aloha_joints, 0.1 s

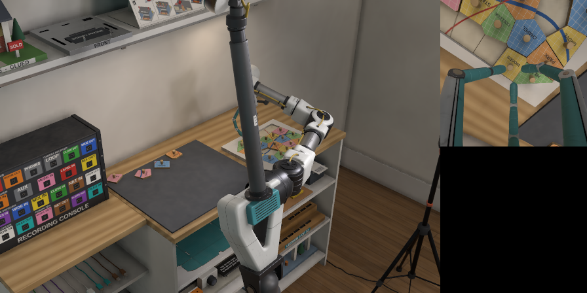R joints 104 75 -74 96 92 -108 -76, 562 -545 56, 0 0 -100, -12 99 0, 33, tips 0 -23 199, 20 11 199, -19 11 199. Torso joints 198. Base. Camera -839 1088 1332, 59 -61 -53, -72 -69 0
[1.815, 1.313, -1.285, 1.671, 1.606, -1.890, -1.329, 0.19, 0.000, -0.023, 0.199, 0.020, 0.011, 0.199, -0.019, 0.011, 0.199, 0.198, 0.000, 0.000, 0.000]

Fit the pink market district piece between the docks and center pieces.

[1.832, 1.236, -1.261, 1.718, 1.637, -1.927, -1.197, 0.19, 0.000, -0.022, 0.199, 0.020, 0.011, 0.199, -0.020, 0.012, 0.199, 0.197, 0.000, 0.000, 0.000]
